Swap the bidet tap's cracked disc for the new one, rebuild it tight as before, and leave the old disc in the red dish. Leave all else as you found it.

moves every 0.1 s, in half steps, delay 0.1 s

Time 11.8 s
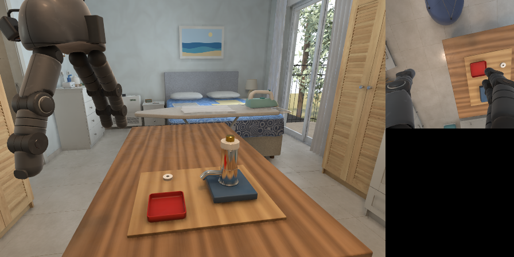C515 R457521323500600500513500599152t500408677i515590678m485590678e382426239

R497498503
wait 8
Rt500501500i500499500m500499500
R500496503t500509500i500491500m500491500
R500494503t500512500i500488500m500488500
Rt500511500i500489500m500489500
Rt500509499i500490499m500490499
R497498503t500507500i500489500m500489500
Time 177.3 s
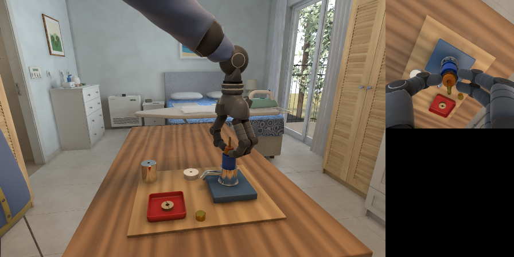C515 R526560392500600500555500417030t500473658i515525660m485525660e433434327

Rt500506497i500497498m500497498
Rt500506498i500496499m500495499
Rt500506498i500496499
Rt500506499m500497500
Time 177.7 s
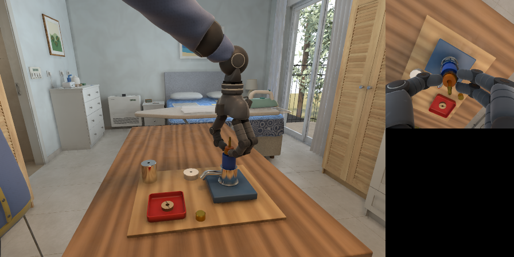C515 R525560392500600500555500417025t500475657i515522658m485522658e433434327

Rt500506498i500497500m500497500
Rt500507498i500497500
R499498498500532500500m500497499
R500498500500574500500t500507498i500496500m500496499
R500498500500598500500t500508497i500496499
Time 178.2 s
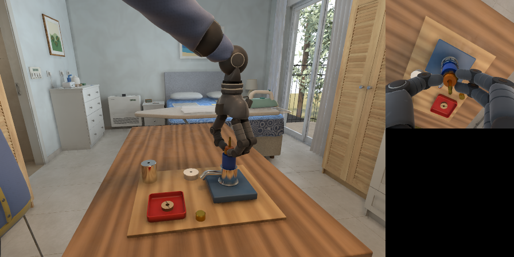C515 R525560393500600500547500412022t500476658i515521659m485521659e434434327

R499500498500604500500
R499500498500606500500i500496498
R499500498500606500500
R499500498500604500500
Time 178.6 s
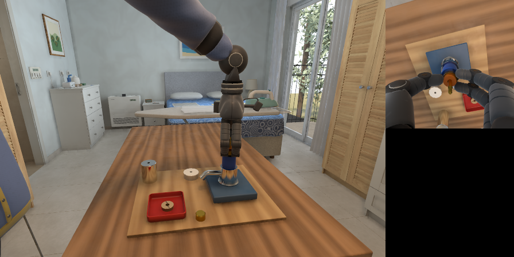C515 R526560393500600500474500403022t500476658i515520659m485521659e440440319

R499500498500604500500
R497500500498606501500
R497500500498606501500e533540486
R497500500500604500500
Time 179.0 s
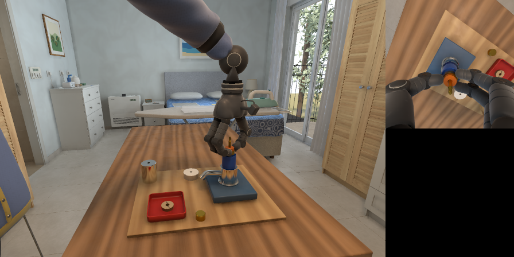C515 R526560392500600500413500450022t500476658i515521659m485521659e448447313

R497500500500604500500
R497500500500606500500e530540489
R497500503500604500500
R497500503500604500500
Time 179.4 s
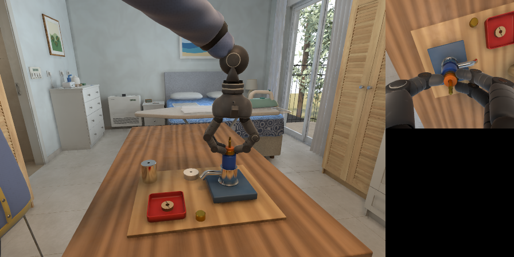C515 R526560392500600500404500526022t500477658i515521659m485522659e453454309

R497500503500604500500e526538491
R497500503498602501500
R498500504498600501500
R498500504500598500500e520532496
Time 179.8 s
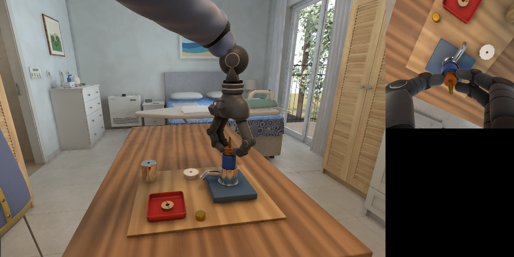C515 R526560392500600500451500587022t500477658i515521659m485522659e458461306

R498500504500598500500
R498500504500598500500
R499502506500596500500e514526501
R501500504500594500500e507514505
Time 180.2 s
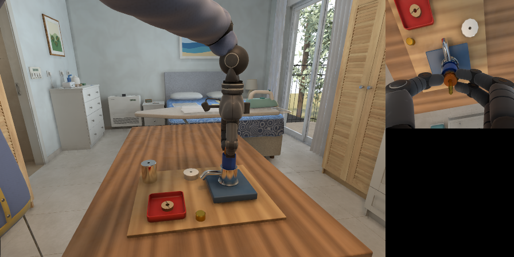C515 R526560392500600501523499597022t500477658i515521659m485521659e462468303

R501500504500594500500e504508507
R501500504498594501500e502506509
R501500504498594501500e504508507
R501500504500590500500e504506505
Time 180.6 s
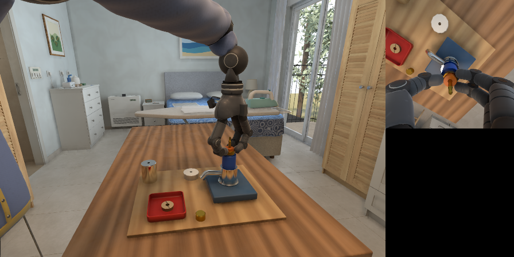C515 R525560392500600500581500558022t500476658i515521659m485521659e463469303

R501500502500558500500
R501500502
hold
R501500502500500500500
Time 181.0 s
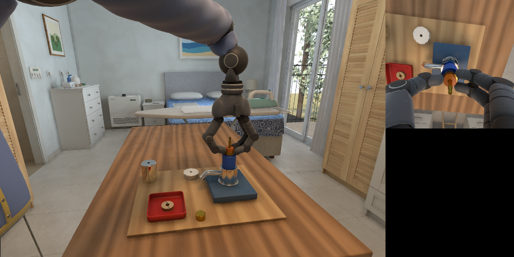C515 R525560392500600500598500518022t500476658i515520659m485521659e463469303

hold
Rt500506498
R503500503500498500500t500502499i500499499m500499499e496494508
R501500502500496500500t500499500i500501500m500501500e493488511
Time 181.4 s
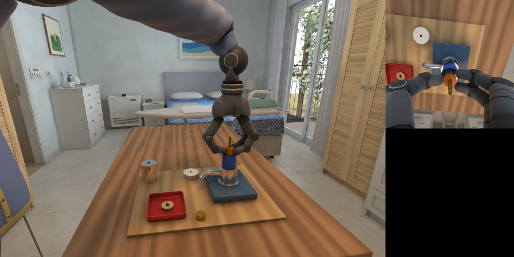C515 R525560392500600500598500518022t500476658i515521659m485521659e463470303

R500500503t500498500i500503500m500503500
R500500503500490500500t500497500i500504500m500504500
R500500503499458498500t500496500i500505500m500505500
R498498501499422498500t500495501i500506501m500506501e490482510
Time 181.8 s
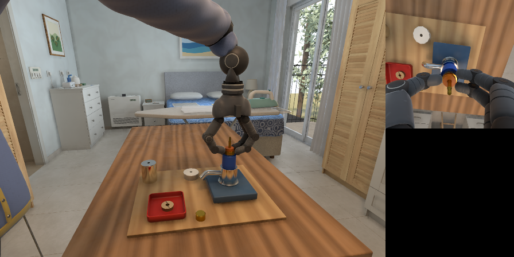C515 R526560392500600501598500521027t500473658i515522659m485523659e462467304

R497496503500406500500t500495501i500505501m500505501
R497496503500402500500t500498500i500504501m500504501e484476513
R498496501500400500500
R498496501500398500500e483474514
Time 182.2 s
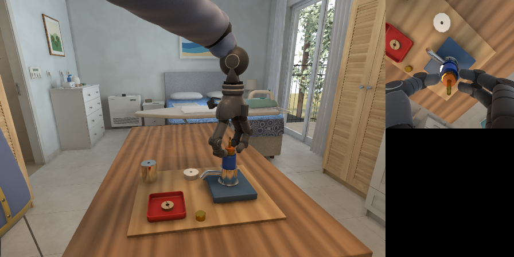C515 R526560392500600500564500576038t500468659i515528659m485528660e459462306

R498496501500398500500t500501500
R497498500500398500500e480472516
R497498503502396499500
R497496503502398499500
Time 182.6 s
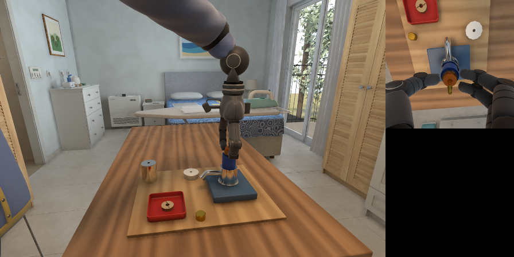C515 R526560392499600500492500600038t500469658i515529660m485529660e454455309

R498496501500398500500e475470526
R498498501500398500500
R497496503499396498500
R497496500499398498500
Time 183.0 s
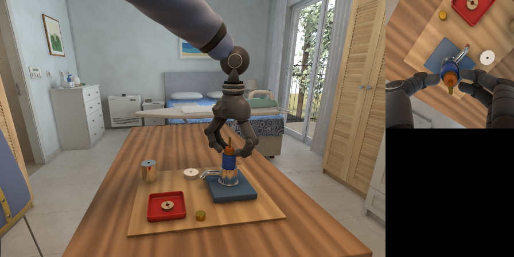C515 R526560393499600500424499565038t500469658i515529660m485529660e448448313

R498496501502398499500e473472527
R497498503502398499500
R496498501500398500500
R498496501500398500500
